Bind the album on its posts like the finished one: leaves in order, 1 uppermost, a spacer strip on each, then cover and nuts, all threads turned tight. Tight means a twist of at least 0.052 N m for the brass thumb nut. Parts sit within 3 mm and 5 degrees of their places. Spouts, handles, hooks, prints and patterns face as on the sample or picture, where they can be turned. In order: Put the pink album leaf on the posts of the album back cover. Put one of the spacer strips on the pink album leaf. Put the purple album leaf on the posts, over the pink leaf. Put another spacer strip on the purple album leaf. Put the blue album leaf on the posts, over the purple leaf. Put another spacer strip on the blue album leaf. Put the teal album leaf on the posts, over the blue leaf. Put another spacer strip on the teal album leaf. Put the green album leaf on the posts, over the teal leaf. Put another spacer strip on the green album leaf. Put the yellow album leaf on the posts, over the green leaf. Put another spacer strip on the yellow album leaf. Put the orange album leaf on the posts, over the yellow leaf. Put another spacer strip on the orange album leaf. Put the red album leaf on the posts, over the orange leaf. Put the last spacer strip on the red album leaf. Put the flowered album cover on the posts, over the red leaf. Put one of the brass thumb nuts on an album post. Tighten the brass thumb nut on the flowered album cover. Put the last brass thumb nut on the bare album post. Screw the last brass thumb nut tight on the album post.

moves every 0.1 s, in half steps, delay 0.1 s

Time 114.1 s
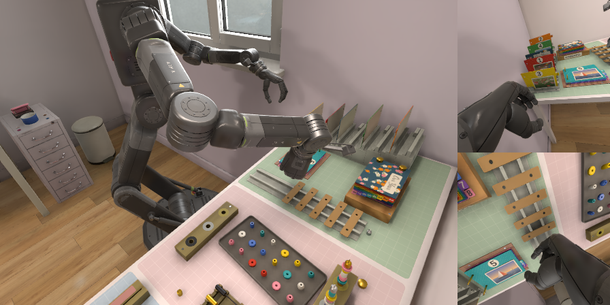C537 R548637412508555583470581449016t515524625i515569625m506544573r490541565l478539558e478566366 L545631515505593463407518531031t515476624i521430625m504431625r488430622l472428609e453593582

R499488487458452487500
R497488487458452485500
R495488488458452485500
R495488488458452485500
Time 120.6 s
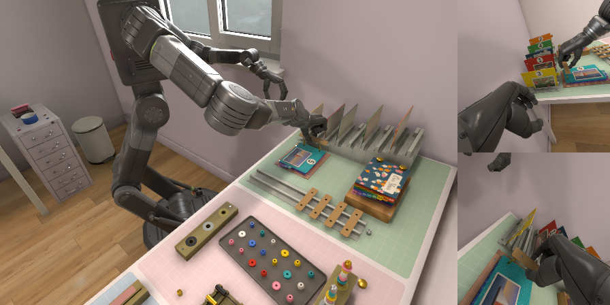C537 R573642455528596505566477572009t515529625i515564625m506543572r490540564l478539558e498567381 L545631515505593463407518531031t515476624i521430625m504431625r488430622l472428609e453593582

hold
R496498499
hold
hold
hold
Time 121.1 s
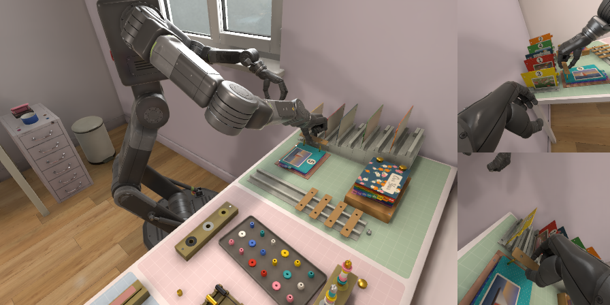C537 R573642455528596505566477572009t515529625i515564625m506543572r490540564l478539558e498567381 L545631515505593463407518531031t515476624i521430625m504431625r488430622l472428609e453593582

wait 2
R498510501498502501500
R497520503
R497522503
R497516503
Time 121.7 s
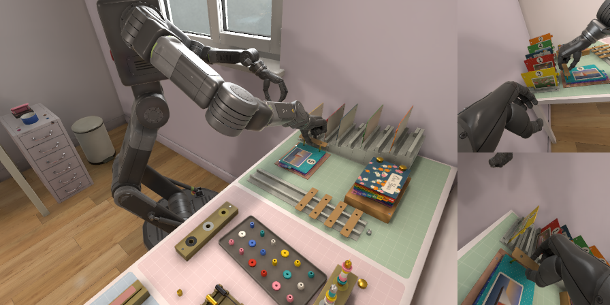C537 R573645455527596504566479572009t515529625i515564625m506543572r490540564l478539558e498569382 L545631515505593463407518531031t515476624i521430625m504431625r488430622l472428609e453593582

R498512501500502500500
R498512501
R498512501
R498514501
